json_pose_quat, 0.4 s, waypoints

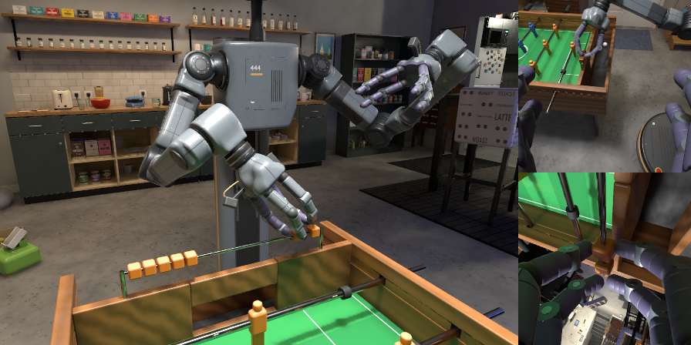R 683 -198 936, 34 56 -76, -91 0 -41, 21, tips 22 -20 176, 22 20 176, -22 11 174, -22 -10 174. L 551 148 1180, 11 -86 -50, -99 -11 -3, 151, tips 22 88 176, 22 -88 176, -22 -88 176, -22 88 176. Camera 1249 -560 1236, -87 41 -27, 43 90 0
{"right": {"position": [0.683, -0.198, 0.936], "rotation": [0.343, -0.706, 0.617, 0.060], "gripper": 0.021, "thumb": [0.022, -0.020, 0.176], "index": [0.022, 0.020, 0.176], "middle": [-0.022, 0.011, 0.174], "ring": [-0.022, -0.010, 0.174]}, "left": {"position": [0.551, 0.148, 1.180], "rotation": [0.324, 0.640, -0.584, 0.380], "gripper": 0.151, "thumb": [0.022, 0.088, 0.176], "index": [0.022, -0.088, 0.176], "middle": [-0.022, -0.088, 0.176], "ring": [-0.022, 0.088, 0.176]}}

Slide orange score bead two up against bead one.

{"right": {"position": [0.683, -0.180, 0.936], "rotation": [0.343, -0.705, 0.618, 0.058], "gripper": 0.022, "thumb": [0.022, -0.022, 0.176], "index": [0.022, 0.021, 0.176]}, "left": {"position": [0.551, 0.149, 1.180]}}
